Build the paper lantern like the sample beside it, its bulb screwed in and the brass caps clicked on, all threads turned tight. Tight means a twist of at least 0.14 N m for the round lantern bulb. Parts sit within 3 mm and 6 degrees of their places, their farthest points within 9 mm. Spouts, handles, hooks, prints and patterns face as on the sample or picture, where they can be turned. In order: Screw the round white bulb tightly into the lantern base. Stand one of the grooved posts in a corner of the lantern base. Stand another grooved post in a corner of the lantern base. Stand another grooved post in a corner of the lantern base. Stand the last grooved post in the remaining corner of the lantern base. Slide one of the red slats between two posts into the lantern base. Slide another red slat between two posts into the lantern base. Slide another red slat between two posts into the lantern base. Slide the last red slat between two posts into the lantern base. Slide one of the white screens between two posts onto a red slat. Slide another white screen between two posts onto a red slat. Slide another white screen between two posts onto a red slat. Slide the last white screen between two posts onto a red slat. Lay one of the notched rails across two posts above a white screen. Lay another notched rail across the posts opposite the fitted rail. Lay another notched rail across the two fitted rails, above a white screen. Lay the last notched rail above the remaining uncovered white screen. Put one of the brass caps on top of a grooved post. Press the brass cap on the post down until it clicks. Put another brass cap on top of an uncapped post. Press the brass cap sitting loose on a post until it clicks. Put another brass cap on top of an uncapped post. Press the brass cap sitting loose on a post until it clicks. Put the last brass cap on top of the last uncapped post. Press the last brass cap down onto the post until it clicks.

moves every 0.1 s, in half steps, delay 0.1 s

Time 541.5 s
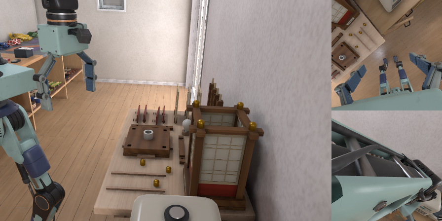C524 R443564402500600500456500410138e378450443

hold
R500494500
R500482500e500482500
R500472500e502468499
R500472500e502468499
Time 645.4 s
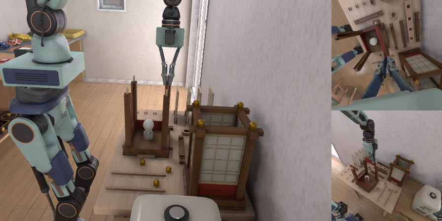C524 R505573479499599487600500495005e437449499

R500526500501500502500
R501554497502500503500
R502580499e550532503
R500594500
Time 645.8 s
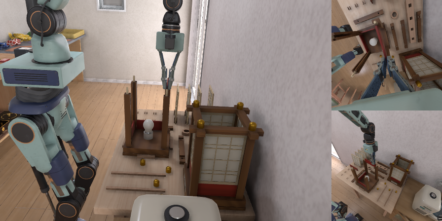C524 R505581479497599488600502494005e444454499

R498602501
R500604500
R500602500
R498600501
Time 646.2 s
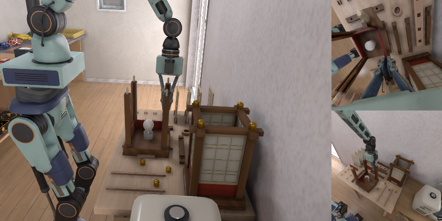C524 R505600479497599488600502495005e455462498

R500592500
R500584500
R500562500
R500536500
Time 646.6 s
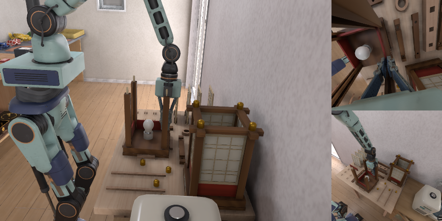C524 R505623479497599488600502495005e468477498

R497516499
hold
hold
R500502500501502502510
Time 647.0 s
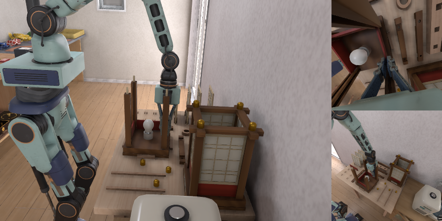C524 R505626479498599488600501495005e469478498

R500502500501502502508
hold
hold
hold
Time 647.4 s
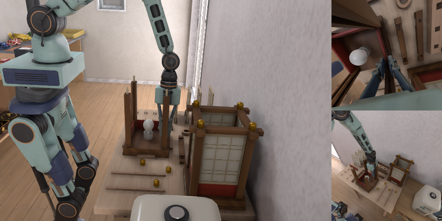C524 R505627479497599488600502494014e469479497

hold
hold
R500474500
R500444500
